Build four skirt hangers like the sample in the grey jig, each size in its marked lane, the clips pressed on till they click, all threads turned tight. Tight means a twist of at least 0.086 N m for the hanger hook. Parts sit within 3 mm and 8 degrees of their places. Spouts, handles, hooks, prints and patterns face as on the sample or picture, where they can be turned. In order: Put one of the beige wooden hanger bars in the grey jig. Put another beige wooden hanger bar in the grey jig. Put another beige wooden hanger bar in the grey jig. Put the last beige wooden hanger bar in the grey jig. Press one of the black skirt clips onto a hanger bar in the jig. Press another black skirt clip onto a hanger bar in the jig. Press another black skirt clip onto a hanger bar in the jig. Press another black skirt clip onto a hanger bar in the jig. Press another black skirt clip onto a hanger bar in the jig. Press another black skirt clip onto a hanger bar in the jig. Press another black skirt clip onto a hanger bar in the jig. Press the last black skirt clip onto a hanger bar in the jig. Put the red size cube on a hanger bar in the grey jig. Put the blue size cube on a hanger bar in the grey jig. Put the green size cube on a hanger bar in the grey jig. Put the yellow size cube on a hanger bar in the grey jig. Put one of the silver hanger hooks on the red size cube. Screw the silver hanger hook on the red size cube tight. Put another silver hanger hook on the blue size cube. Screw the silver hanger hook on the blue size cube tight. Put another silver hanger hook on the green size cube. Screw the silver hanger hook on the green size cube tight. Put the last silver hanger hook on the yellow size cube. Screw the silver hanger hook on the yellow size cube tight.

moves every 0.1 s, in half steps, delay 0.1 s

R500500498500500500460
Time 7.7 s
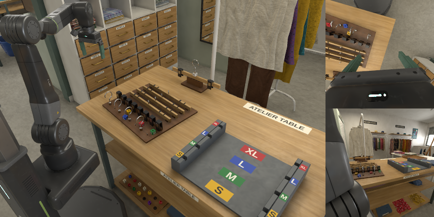C537 R401638555500600500409500542110e370571468

R510500498500498500460
R528502498500496500460
R552512500500488500500
R572526500500478500460
R586536498500472500460
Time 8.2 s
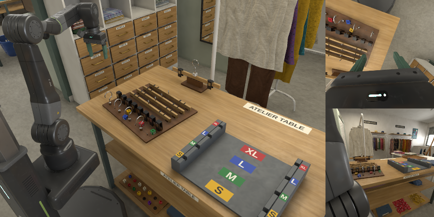C537 R409640555500600500407500536070e371571470

R590542496500470500466
R592544498500470498500
R592544498500470498500
R590544496500468500500
R590542496502468500500
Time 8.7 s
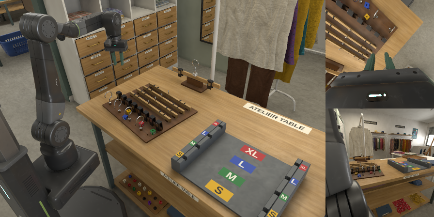C537 R434652555500600500400500508028e380574481

R590542498502470498500
R590544498500470498500
R590544498500470498500
R588544498500470498500
R588542496500468498500
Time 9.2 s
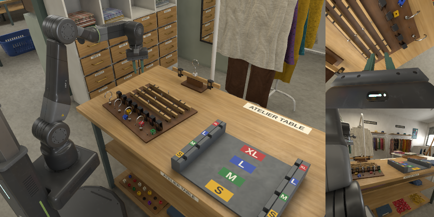C537 R460665554500600500402500478028e394580492

R588542498500468498500
R588544498502470500500
R586544498502470500500
R580542496500472498500
R568540498500476498500
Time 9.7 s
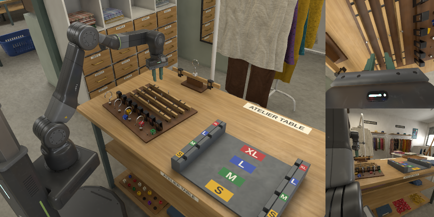C537 R485677554499600500413500450028e411591501

R554536498500480498500
R540534498500482498500
R526528498500488498500
R514522500500492500500
R504512500500494500500
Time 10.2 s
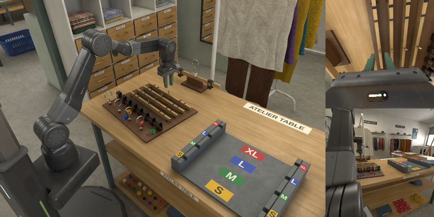C537 R498687554500600500423500437028e422600506

hold
hold
hold
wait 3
R494496498
hold
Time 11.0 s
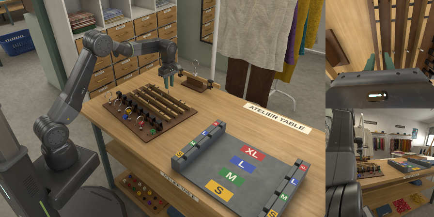C537 R498688554500600500424500435028e423601507

hold
hold
R498512502
R496528502502500500500
R496542500
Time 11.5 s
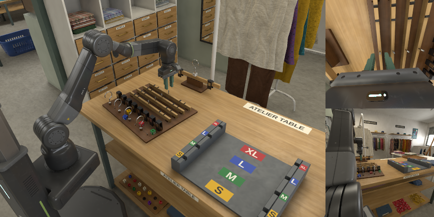C537 R497690554500600500424500435028e423601507

R498548498
R498546500
R498538500
R498530498
R498522498
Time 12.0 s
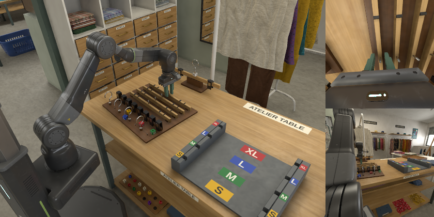C537 R497703554500600500424500435028e426605509

R498510500
hold
hold
R498498498500500498472
hold
R496498500500500500500
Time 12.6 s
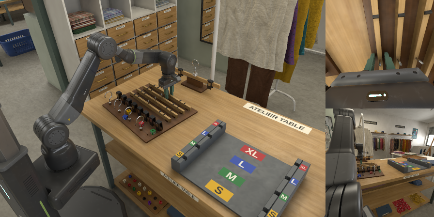C537 R497705554500600500424501435028e426606510

hold
hold
hold
hold
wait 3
R498482498
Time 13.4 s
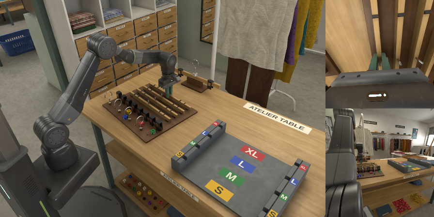C537 R497705554500600500424500435011e426606510

R498464498
R498440500
R498424500
R498424500
R498434500
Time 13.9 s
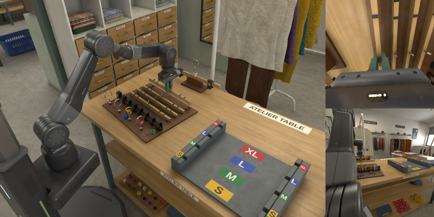C537 R497693554500600500424500435011e424602507

R498452498
R498468498
R498484500
R498494500
hold
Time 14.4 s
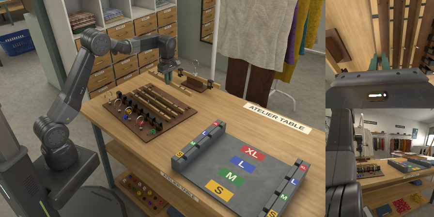C537 R497682554500600501424501435011e422599505

hold
hold
B498495498
B496486494
B493475490
B490466486
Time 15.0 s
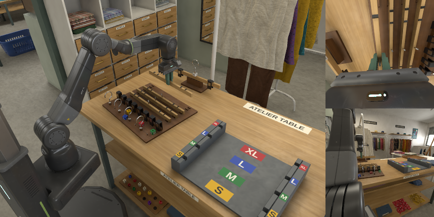C537 R500682551501600500423501436011e424599503

B487458482
B484451479
B482446477
B481442476
B481439474
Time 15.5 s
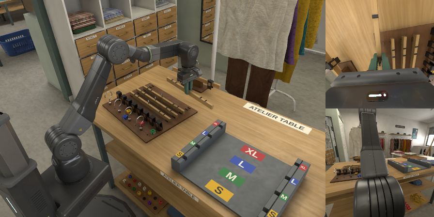C537 R526682523500600500419500441011e447599481

B480437473
B480438473
B481440475
B482444477
B484449479
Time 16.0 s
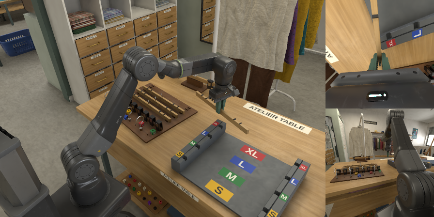C537 R560682481500600501413500450011e476599447

B486456481
B488463484
B491472488
B494482492
B498492496
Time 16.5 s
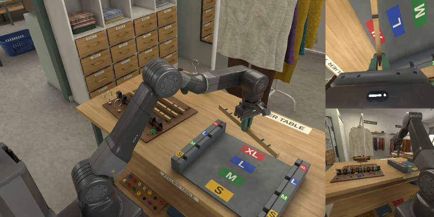C537 R579682450500600501410500456011e494599422

hold
hold
hold
hold
R504498490500496500500
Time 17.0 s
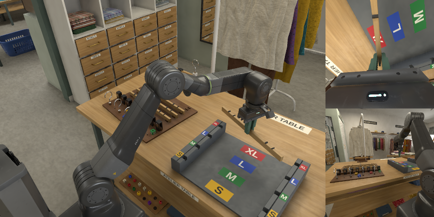C537 R581682448500600500410500456011e495599420

R510498482500492500500
R514500476500482500500
R514502476500474500500
R512504480500472500500
R510504484500472498500
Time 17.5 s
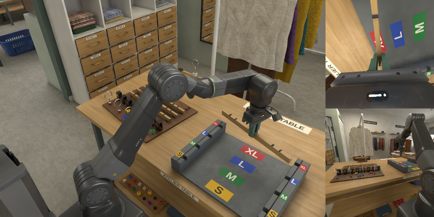C537 R584683443500600500416500445011e498600418

R508506486500476498500
R506506488500482500500
R502504492500488500500
R500504496500492500500
hold
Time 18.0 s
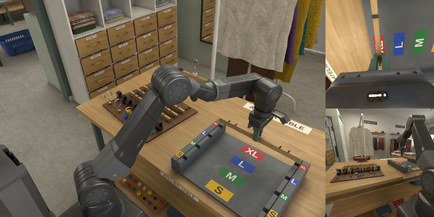C537 R587685440500600500429500429011e500602417

hold
hold
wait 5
R498504502500498500500
R498512504
R498516504
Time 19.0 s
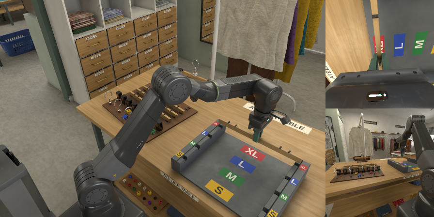C537 R587686440500600500431500428011e500602417

R498518502
R498518500
R498518498
R498518498
R496516500
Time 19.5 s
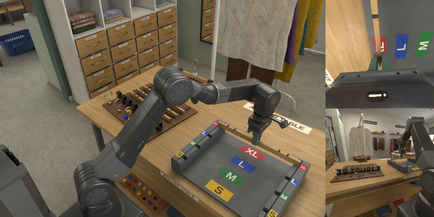C537 R587691440500600500431500428011e502604418

R496508500
hold
hold
R498500500500500500517
hold
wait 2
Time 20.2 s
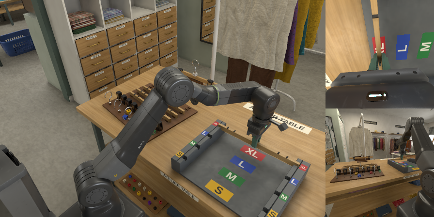C537 R587694440500600500431500428011e502604418

hold
R498496500
hold
hold
hold
R498480500
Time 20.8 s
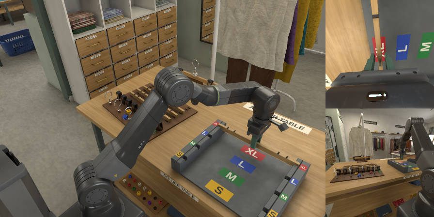C537 R587694440500600500431500428028e502604418

R496462502
R486454510
R472458524
R452468546
R436480566500502500500
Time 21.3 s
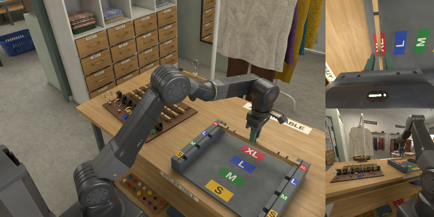C537 R584685443500600500431500427028e498601419

R430486574
R428492574500502500500
R426494574500504500500
R426496576
R426496576500502500500
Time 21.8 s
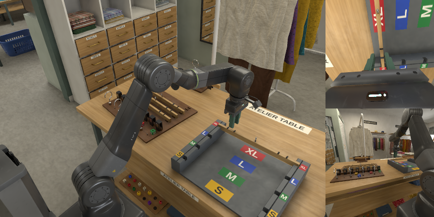C537 R566682463500600500430500429028e486594425

R428496576
R428496574500502500500
R428496574
R426496574502502500500
R426498574
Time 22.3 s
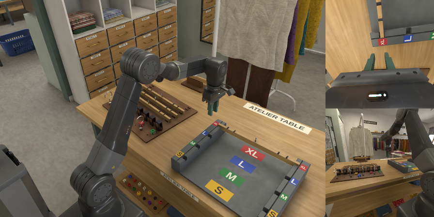C537 R544681486501600500428500430028e473592434

R428496574500502502500
R428496576500502502500
R428498574500502500500
R428496574500502500500
R428496574502502500500
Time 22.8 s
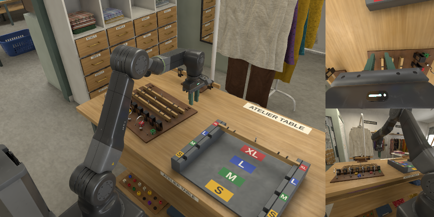C537 R526681506500600500427500432028e466593441

R428496574502502500500
R428496574
R430498574500502500500
R430498572
R430500570500502502500
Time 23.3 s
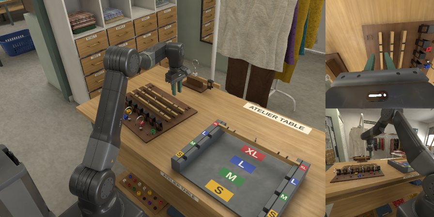C537 R506680527501600500426500433028e457597452

R438506564
R446512556502502500500
R458518542
R470524530
R484524516
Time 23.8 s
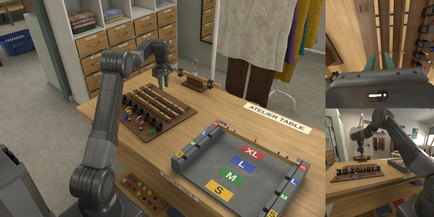C537 R490683544500600500425500434028e451605462

R492520506500502500500
R498510500
hold
hold
hold
hold
